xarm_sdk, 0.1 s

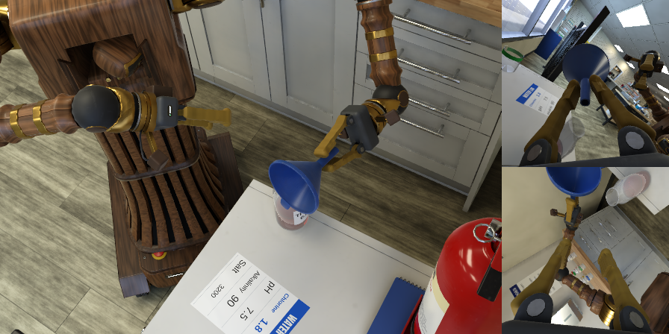R 438 195 369, -10 82 -56, -54 -52 -66, 47. L 501 381 260, 58 -80 15, -51 -21 84, 16. Camera 1092 205 1187, -55 3 -83, 21 97 -10
right.set_servo_cartesian([438.0, 194.8, 369.2, -130.3, 29.8, -15.8])
right.set_gripper_position(399)
left.set_servo_cartesian([501.3, 380.8, 259.6, 79.9, -31.9, 41.3])
left.set_gripper_position(137)

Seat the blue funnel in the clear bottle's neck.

right.set_servo_cartesian([451.6, 217.5, 364.9, -122.5, 34.4, -15.6])
left.set_servo_cartesian([477.4, 379.5, 282.3, 58.6, -27.8, 52.4])
left.set_gripper_position(12)
